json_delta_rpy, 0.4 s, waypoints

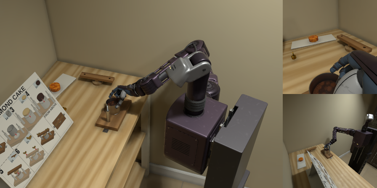R 507 -161 947, 36 60 -71, 86 -52 0, 45, tips 13 0 105, 12 79 105, 5 36 62, -9 34 55, -18 33 50. Base. Camera -231 751 2042, 40 -63 -67, -84 -54 -1

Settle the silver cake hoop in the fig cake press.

{"arm": {"position": {"x": 3.0, "y": -1.1, "z": 1.6}, "rotation": {"roll": -5.5, "pitch": 4.6, "yaw": -3.3}, "grip": 0.64, "thumb": {"thumb_x": 0.1, "thumb_y": -4.6, "thumb_z": -0.1}, "index": {"index_x": 0.1, "index_y": 4.2, "index_z": -0.1}, "middle": {"middle_x": 0.0, "middle_y": 0.2, "middle_z": -0.4}, "ring": {"ring_x": 0.0, "ring_y": 0.0, "ring_z": -0.2}, "little": {"little_x": 0.6, "little_y": -0.2, "little_z": 0.0}}, "base": {"forward": 0.1, "left": 0.0, "turn_left": 0.0}}
